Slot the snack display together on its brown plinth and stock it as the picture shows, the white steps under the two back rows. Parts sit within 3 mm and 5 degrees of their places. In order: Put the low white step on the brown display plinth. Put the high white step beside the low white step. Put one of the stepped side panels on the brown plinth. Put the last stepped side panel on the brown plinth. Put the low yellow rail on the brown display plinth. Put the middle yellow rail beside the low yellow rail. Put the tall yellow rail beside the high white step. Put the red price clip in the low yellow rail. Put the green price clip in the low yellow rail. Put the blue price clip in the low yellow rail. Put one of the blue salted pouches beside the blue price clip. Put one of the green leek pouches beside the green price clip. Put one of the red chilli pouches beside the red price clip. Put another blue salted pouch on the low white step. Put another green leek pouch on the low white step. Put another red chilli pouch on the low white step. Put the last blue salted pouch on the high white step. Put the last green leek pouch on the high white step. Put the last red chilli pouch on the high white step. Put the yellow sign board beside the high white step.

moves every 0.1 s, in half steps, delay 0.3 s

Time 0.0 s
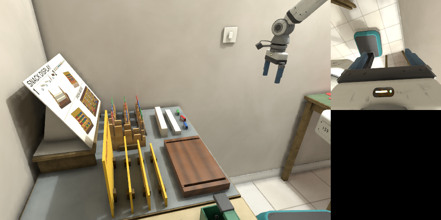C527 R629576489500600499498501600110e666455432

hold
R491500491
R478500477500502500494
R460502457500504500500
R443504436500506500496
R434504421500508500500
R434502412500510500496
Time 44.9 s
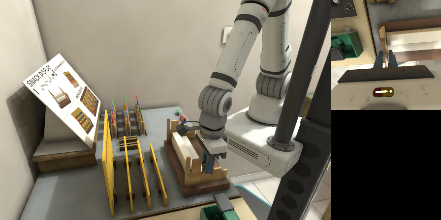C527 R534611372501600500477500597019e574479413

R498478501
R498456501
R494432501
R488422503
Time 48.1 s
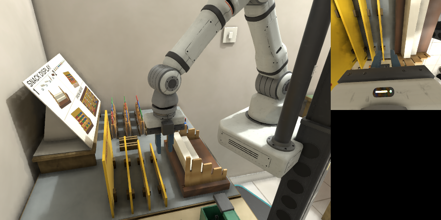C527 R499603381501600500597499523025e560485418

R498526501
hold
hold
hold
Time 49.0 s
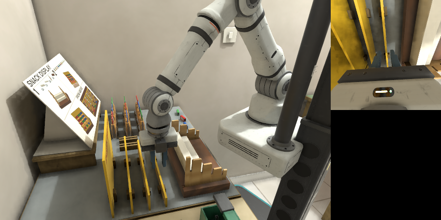C527 R496617381501600500597499523025e553491414

R502532499
R500518500
hold
hold
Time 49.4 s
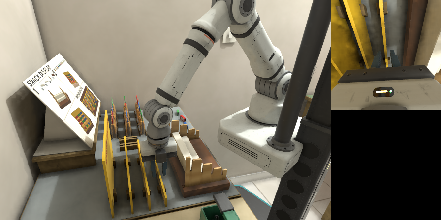C527 R496626381501600500597499523025e548497411

R500500500500500500475
hold
hold
hold
hold
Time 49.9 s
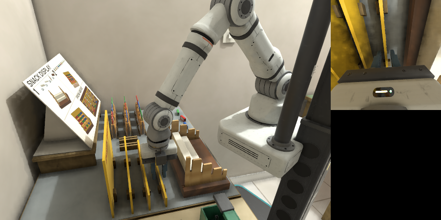C527 R496627381501600500597499523021e547498411

hold
hold
hold
R500478500
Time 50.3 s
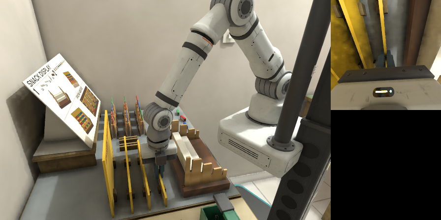C527 R496627381501600500597499523005e547498411

R500456500
R503426501
R504406503
R508392503
R513388505
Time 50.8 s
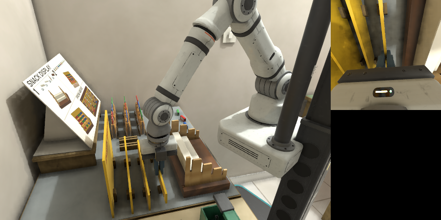C527 R496619381501600500597499523005e551493414

R526390508
R540398514
R564420523
R584448529
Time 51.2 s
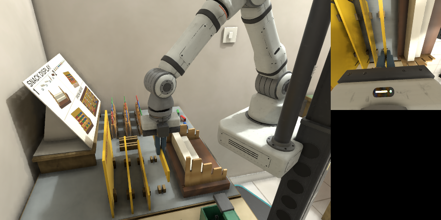C527 R498599382500600500597500523005e560485418

R597486532
R600520534
R600544532
R595552532
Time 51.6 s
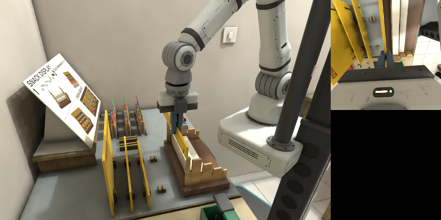C527 R515585388500600500597500523005e579473428

R587556530
R574560525
R550554516
R528542509
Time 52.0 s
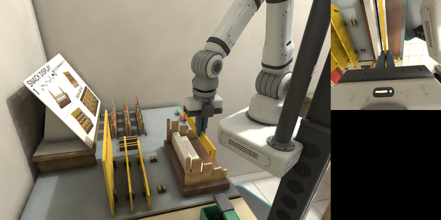C527 R535595394500600500597500523005e587470432

R511522504
hold
hold
hold
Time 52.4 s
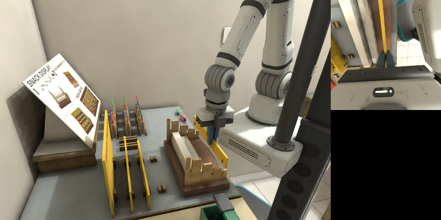C527 R542604397501600500597499523005e585471430

R499506498
R500512500500502500500
R500518500
R500522500
R500526500
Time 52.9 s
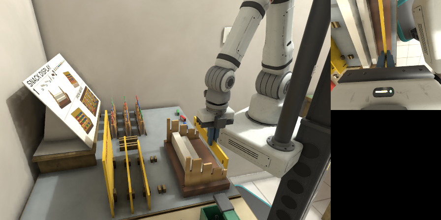C527 R542605397501600500597499523005e584471429

R500530500
R500530500
R500528500
R500524500
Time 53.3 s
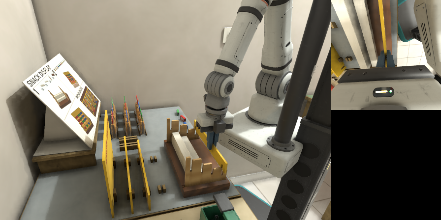C527 R542610397501600500598499522005e580473426

R500524500
R500524500
R500524500
R501514502
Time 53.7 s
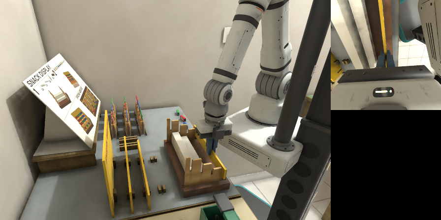C527 R542616397501600500598499522005e576475422

hold
R500502500
hold
hold
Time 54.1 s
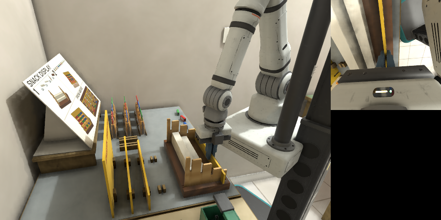C527 R542619397501600500598499522005e574477421

R500500500
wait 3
R500500500500500500514
R500500500500500500511
hold
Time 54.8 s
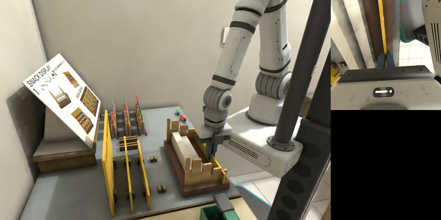C527 R542619397501600500598499522005e574477421

hold
hold
hold
hold
